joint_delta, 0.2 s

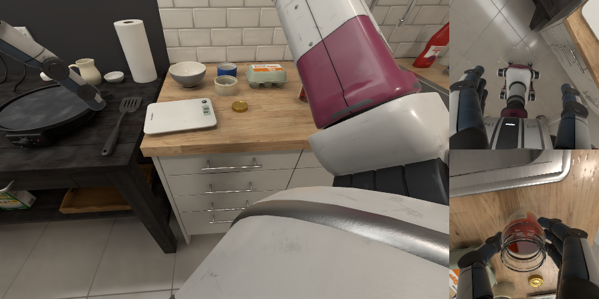R joints 142 23 -80 81 -129 74 -47, 362 -714 71, 0 0 -100, -67 74 0, 62, tips 0 -42 145, 23 31 146, 0 38 147, -23 32 147. L joints 146 10 88 88 130 96 -10, 459 -37 242, 0 0 -100, 0 -100 0, 126, tips 0 76 145, 23 -74 147, 0 -74 147, -23 -74 147. Torso joints 131. Camera 194 -63 361, 47 -53 -71, -75 -66 0

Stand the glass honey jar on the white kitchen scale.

R519463486501482531489485t500525495i500489498m500483497r500488498 L498501499500499499499500
